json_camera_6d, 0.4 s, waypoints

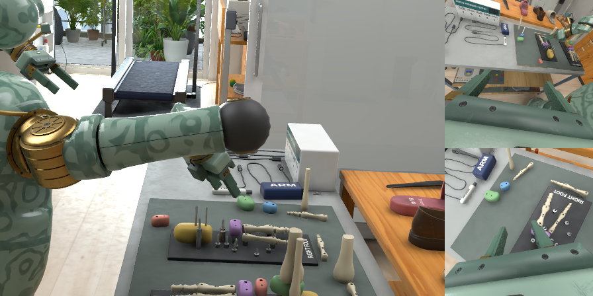R 7 89 1484, 41 66 63, 68 24 -69, 52. L -413 -161 1716, 76 65 -3, -19 18 -97, 110. Base. Camera 635, 6 -96 -28
{"right": {"position": [0.007, 0.089, 1.484], "rotation": [0.615, -0.706, 0.351, 0.677, 0.243, -0.695], "gripper": 0.052}, "left": {"position": [-0.413, -0.161, 1.716], "rotation": [0.620, -0.741, -0.258, -0.191, 0.177, -0.965], "gripper": 0.110}, "base": [0.000, 0.000, 0.000]}

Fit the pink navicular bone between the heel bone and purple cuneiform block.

{"right": {"position": [-0.053, 0.096, 1.501], "rotation": [0.321, -0.791, 0.521, 0.928, 0.154, -0.338], "gripper": 0.052}, "left": {"position": [-0.413, -0.161, 1.715], "rotation": [0.620, -0.741, -0.259, -0.191, 0.177, -0.965], "gripper": 0.110}, "base": [0.000, 0.000, 0.000]}
